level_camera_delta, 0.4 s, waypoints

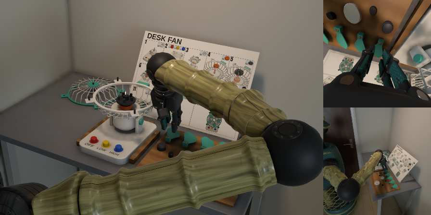R 54 645 1067, 16 93 32, -91 0 42, 22. Camera 1543, 2 49 87, 100 -4 0

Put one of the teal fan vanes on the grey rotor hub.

R499530501500500500497
